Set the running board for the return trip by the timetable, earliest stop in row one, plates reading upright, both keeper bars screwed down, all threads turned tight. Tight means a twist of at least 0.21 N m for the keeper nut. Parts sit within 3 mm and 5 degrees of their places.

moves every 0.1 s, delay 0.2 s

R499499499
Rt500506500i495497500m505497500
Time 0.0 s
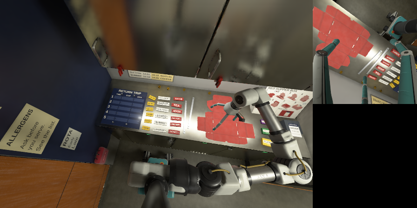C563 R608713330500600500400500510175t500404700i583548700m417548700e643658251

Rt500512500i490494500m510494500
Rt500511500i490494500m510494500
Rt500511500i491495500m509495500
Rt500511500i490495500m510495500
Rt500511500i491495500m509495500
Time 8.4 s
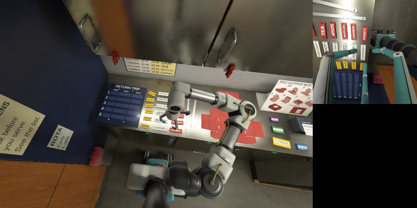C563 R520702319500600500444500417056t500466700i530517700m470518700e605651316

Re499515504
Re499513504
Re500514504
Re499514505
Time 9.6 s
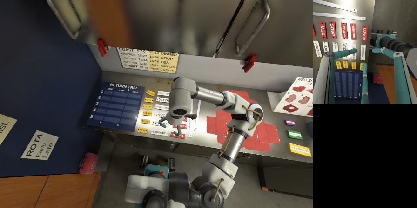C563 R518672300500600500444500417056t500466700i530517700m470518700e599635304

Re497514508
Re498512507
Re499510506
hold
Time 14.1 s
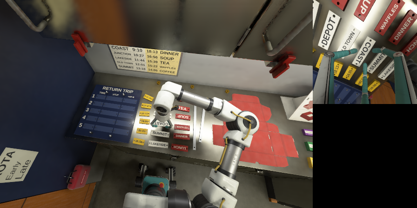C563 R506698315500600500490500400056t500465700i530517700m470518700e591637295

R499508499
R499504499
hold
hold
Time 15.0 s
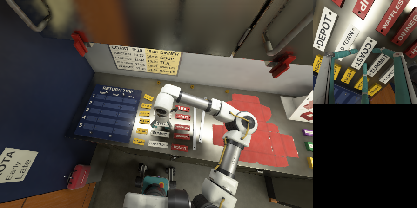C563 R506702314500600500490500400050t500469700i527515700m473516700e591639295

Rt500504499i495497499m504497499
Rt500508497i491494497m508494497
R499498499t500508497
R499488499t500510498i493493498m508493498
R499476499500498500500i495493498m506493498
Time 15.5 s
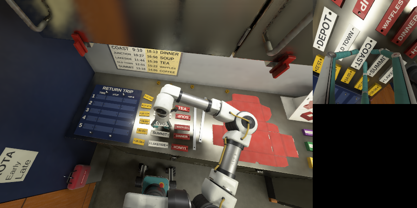C563 R506702314500600500490500400041t500471699i522514699m478515699e591639295

R498464500501488500500
R499459500500474500500
R499466501500458499500i496492499m504493499
R499476501500445499500e499489498
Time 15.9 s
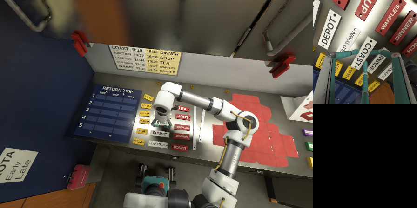C563 R506694315500600500498500400040t500471699i521514699m479514699e591635295

R499486501500438499500e500488497
R499491502500434500500e502493497
R499493501500433500500
R499495502500433500500i496492498m503492498e503498498
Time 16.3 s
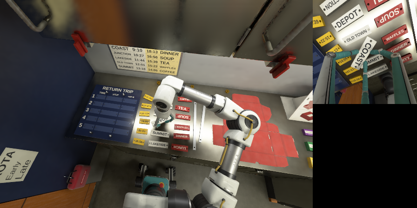C563 R506687315500600500557500418040t500471700i522513699m479514699e590631294

R499496502500433500500e503498498
R500496502500433500500e502500499
R500497502500433500500e500504501
R500498502500433500500i497492499m502493499e502497498
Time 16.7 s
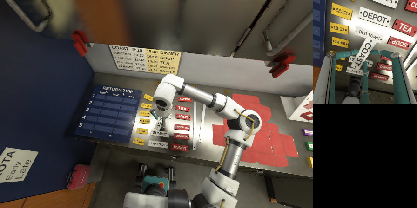C563 R506685316500600500598500482040t500471700i522513699m479513699e590631294

R499499502500433500500
R499498501501435500500
R499499501501442500500
R499499501500453500500
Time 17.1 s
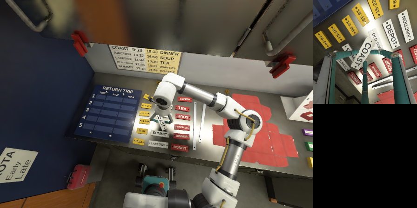C563 R506685318500600500577500563040t500471700i522513700m478513699e590631294

R499499500500470499500
hold
hold
R499499499500499500500
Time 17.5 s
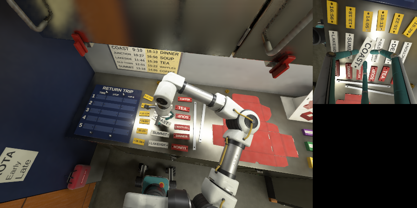C563 R506685318500600500545500589040t500471700i522513700m478513699e589633295

hold
hold
B500503502
B499512508
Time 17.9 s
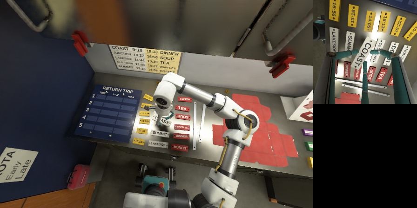C563 R506685318500600500543500590040t500471700i522513700m478513699e589633295

B498526518
B496539527
B495550534
B495557540
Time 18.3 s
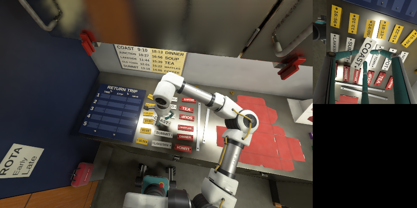C563 R502685318499600500543500590040t500471700i522513700m478513699e587633295

B494560543
B493560544
B494558543
B495553539
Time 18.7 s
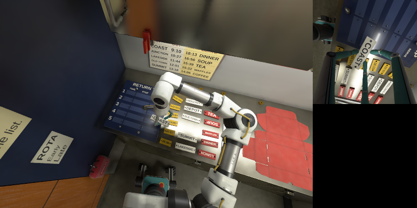C563 R505685318501600500543500590040t500471700i522513700m478513699e592633294

B495545533
B496535526
B498523517
B499510508
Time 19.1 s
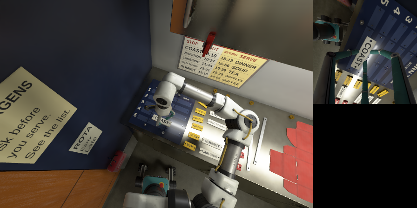C563 R508685318501600500544499590040t500471700i522513700m478513699e593633295

hold
hold
hold
hold
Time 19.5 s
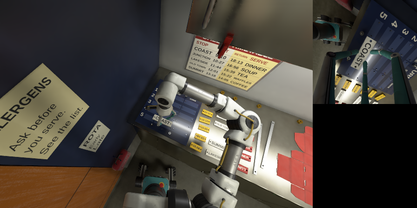C563 R508685318500600500544500590040t500471700i522513700m478513699e592634294

hold
hold
hold
hold
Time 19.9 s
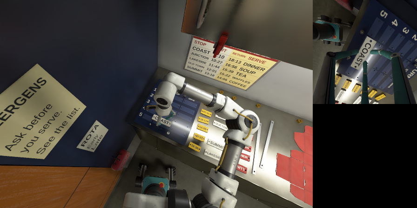C563 R506685318500600500543500590040t500471700i522513700m478513699e589633295

hold
R500509499e506500497
R501519498e509499495
R502527498501501500500e511503495
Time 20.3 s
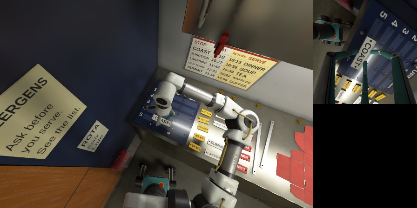C563 R506686318500600500543500590040t500471700i522513700m478513699e589633295

R502527498501501501500
R501519498
hold
hold
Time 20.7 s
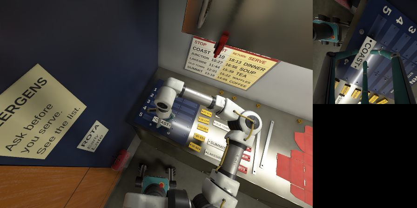C563 R507694317499600501544499590040t500471700i522513700m478513699e592634294

hold
hold
hold
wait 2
R498499499
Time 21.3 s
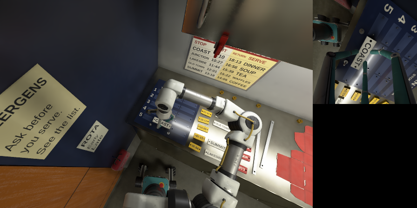C563 R507695317499600501544499590040t500471700i522513700m478513699e592635294

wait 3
R499501499
R499503500
R499505500
R499507499
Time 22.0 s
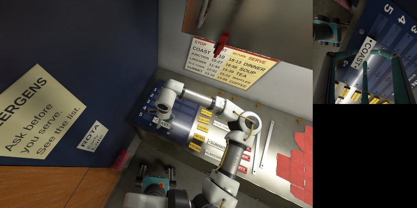C563 R507696317499600501544499590040t500471700i522513700m478513699e592635294

R499507499
R499507499
hold
R499502499
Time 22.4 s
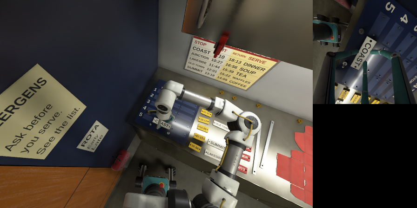C563 R507699318499600501544499590040t500471700i522513700m478513699e592637294

hold
hold
hold
Rt500506499i499496499m501496499
Rt500499500i500500501m500500501
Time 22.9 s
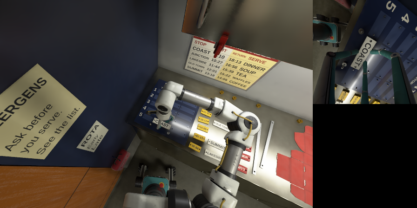C563 R507699318499600501544499590042t500469700i522514700m478514700e592637294

Ri501500500m499500500
R499498499501501500500t500499500i502501500m498501500
R499489499t500499500
R501478499t500498500i503501500m497501500
R514468500500509500500t500495500i507503500m494503500
R531465501500519500500t500497500
R553473502499532500500m496502500e540490470
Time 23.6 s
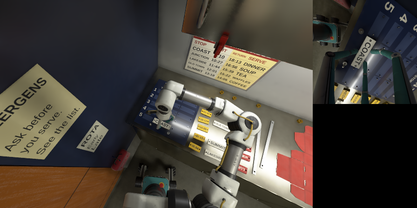C563 R507695318499600502545499589048t500467700i525515700m475515699e593634293

R569485503499542500500e551498461
R578494503499547500500m499500500e554503455
R580498503499550500500e553506451
R580498503500550500500
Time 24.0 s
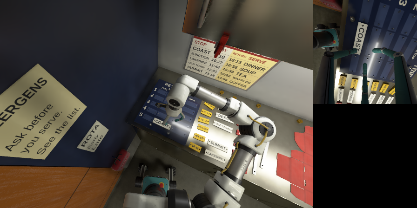C563 R526687319499600501575500566057t500465700i530517700m470518699e609632281

R580499503500550500500
R581499503500550499500
R581499504499550499500
R581499504499550499500
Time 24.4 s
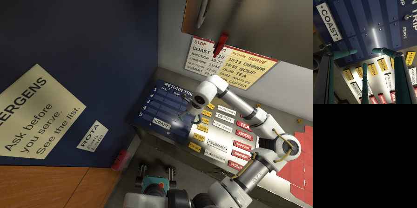C563 R553687321499600501599501513057t500465700i530517700m470518699e623635265

R580499503499550500500e523508459
R580499503500550500500e520506460
R580498503500550499500
R581498503500550499500
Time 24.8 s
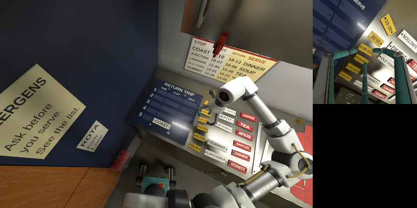C563 R580687322499600500590501456057t500465700i530517700m470518699e632638251

R581499504500550499500
R581499503500549499500
R580499503500549499500
R580499503500550499500
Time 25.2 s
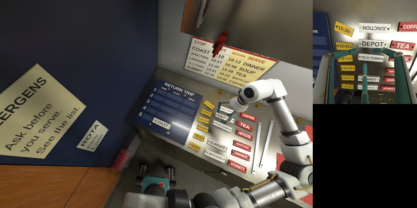C563 R608687324499600500549501413057t500465700i530517700m470518699e635641242

R579500503500549499500e501498499
R574505503500546499500
R564511502500540499500
R544518501500528498500
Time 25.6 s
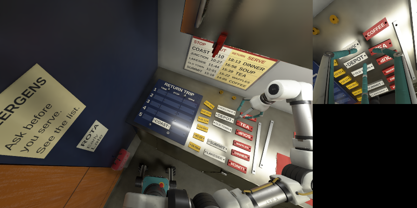C563 R635688326499600500494500400057t500465700i530517700m470518699e636641240

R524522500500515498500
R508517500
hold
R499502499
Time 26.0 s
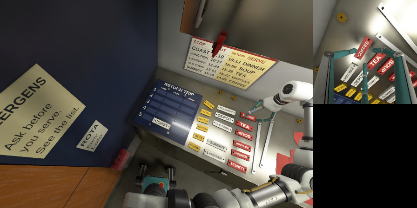C563 R650695327500600500463500407057t500465700i530517700m470518699e635643240

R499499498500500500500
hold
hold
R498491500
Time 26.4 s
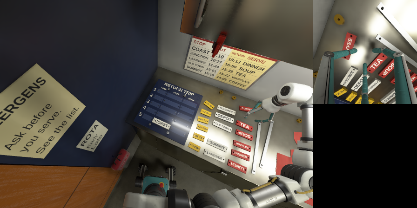C563 R650696327500600500463500407057t500465700i530517700m470518699e636643240

R499484503500499500500
R501477515500496500500
R504477527500492500500
R505490536500489500500
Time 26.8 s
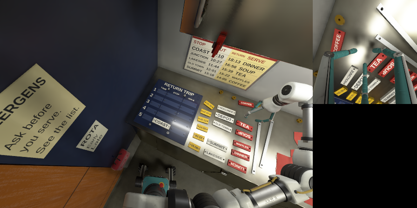C563 R650693328500600500463500407057t500465700i530517700m470518699e635642243

R505507536500489500500
R504518526501492499500
R502520514501495499500
R500513504
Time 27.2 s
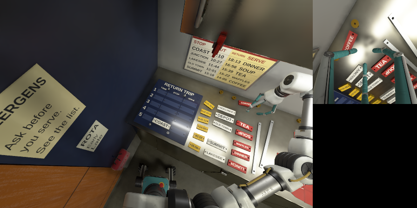C563 R653691339499600499474499403057t500465700i530517700m470518699e629639255

R499506500
hold
hold
hold
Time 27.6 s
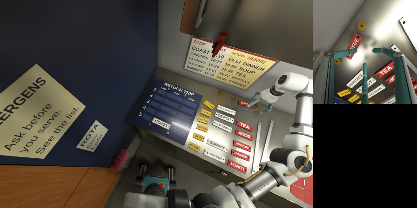C563 R653696341500600500477500403057t500465700i530517700m470518699e629641256

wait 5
R498487500
R498478504
R495479520500501500500
R494490533500502500500
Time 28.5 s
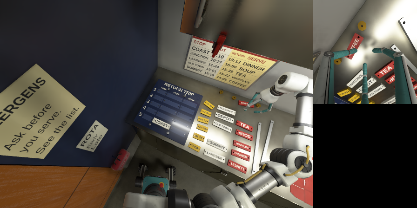C563 R653693342500600500477500403057t500465700i530517700m470518699e628639257

R494506532
R496518520
R498516506
hold
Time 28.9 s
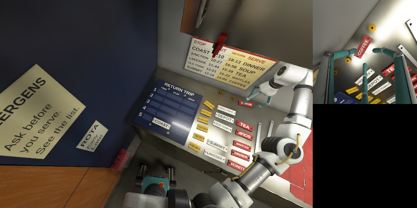C563 R652693351499600500475500403055t500468700i530517700m470518699e621638268

hold
Rt500496499
Rt500495499
hold
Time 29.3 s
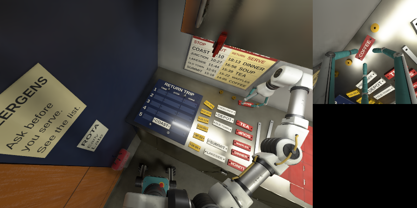C563 R652695353500600503476503403055t500469700i530517700m470518699e623640267

R500503497t500493500
R502506491495501501500t500493500
R504509485t500493500
R505512483494501501500
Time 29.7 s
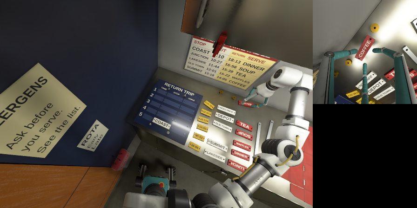C563 R653696352501600503476503403057t500464699i530517700m470518699e624640266

R502511484t500500501
R500509489t500503500
R498507492t500504500
R496505492
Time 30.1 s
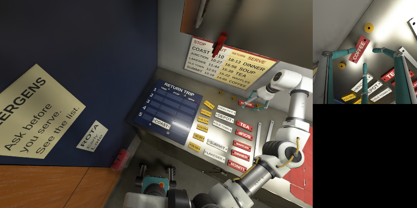C563 R654700347500600498475498403059t500462699i530517700m470518699e625642263

R495504489t500504500
R494504488
R494503487t500505501
R494502487
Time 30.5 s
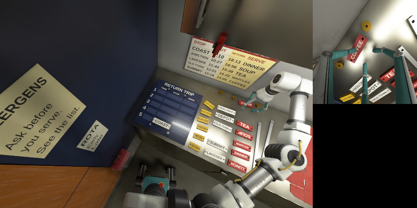C563 R653701345500600499475499403059t500463699i530517700m470518699e627642260

R496498491
R498493499
R501490508
R503488516
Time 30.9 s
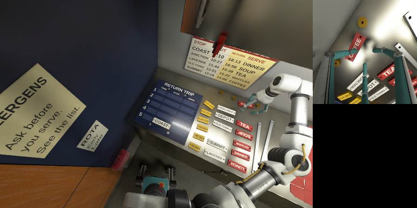C563 R652700342500600498475498403056t500467700i530517700m470518699e628642258

R503490516t500498499
R501494510
Rt500498500
hold
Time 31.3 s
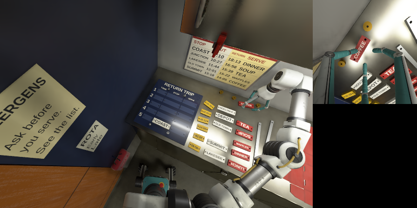C563 R653697347499600497475497403057t500466699i530517700m470518699e623640265

hold
hold
R499489499
R498482500
R493481505502499500500
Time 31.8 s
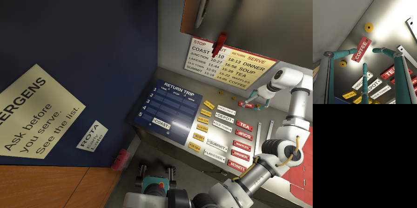C563 R653697347500600497475497403057t500465700i530517700m470518699e623640265

R489488508503499499500
R490502507
R494512504
R497513501
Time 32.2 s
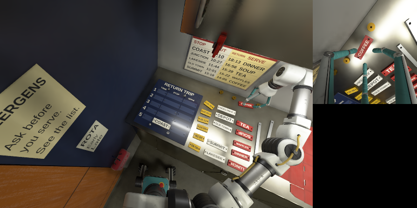C563 R651693350500600500476500403057t500465700i530517700m470518699e622638266

R498508499
hold
hold
hold
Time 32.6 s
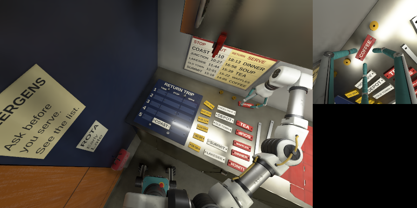C563 R651696351500600500476500403057t500465700i530517700m470518699e623640266

R498504499
R498509498
R498513498
R499514498
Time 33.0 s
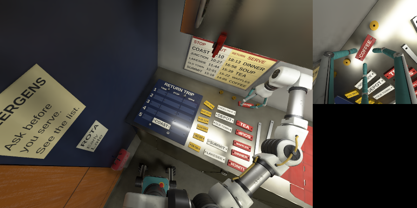C563 R651698351500600500476500403057t500465700i530517700m470518699e623641266

R498511498
R499508498
hold
hold
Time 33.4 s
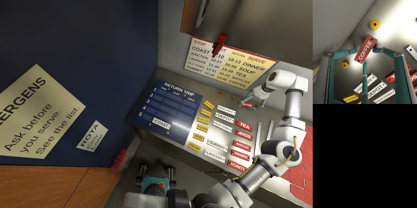C563 R650702350500600500476500403057t500465700i530517700m470518699e624643265

R498499499
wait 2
Rt500505500i495497500m504497500
hold
Rt500505500i495497500m504498500
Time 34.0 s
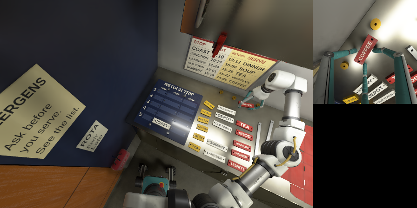C563 R650703351500600500476500403052t500468700i528516700m472516699e624643265

Rt500505500i495498500m504498500
Rt500503499i496498499
Rt500506498i492495497m508495498
Rt500508498i491494497m509494497
Rt500509498i493494498m508494498
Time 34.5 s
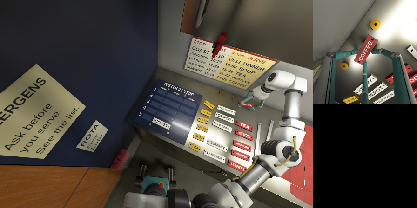C563 R650703351500600500476500403044t500471700i524515700m475515700e624643265

R498493498t500510498i495493499m504495499
R498484498t500509498i496493499m503494499
R493470499
R484456499e492480507
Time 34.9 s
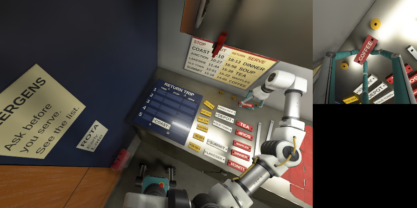C563 R650702350500600500476500403039t500471699i521514699m479514699e624642265

R466457500500502500500i497492498e494480502
R445470500500503500500
R429485501500504500500m502493499
R422495501500505500500
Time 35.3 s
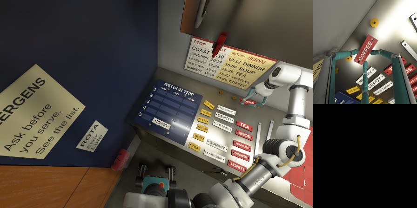C563 R644690351500600500475500403039t500471699i521513699m479514699e623636264

R419497501500505501500
R418498500500505501500t500509498i498492499m501493499
R418498501500505501500
R418499501499505501500
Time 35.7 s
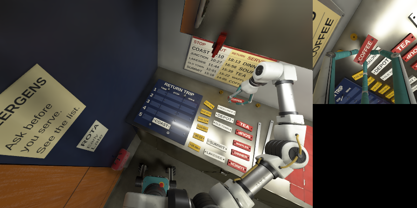C563 R615688352501600501469501405040t500471699i521513699m479513699e623637265

R418498502499505501500e484497520
R418498501500505501500
R419498501500504500500
R419498501500504500500
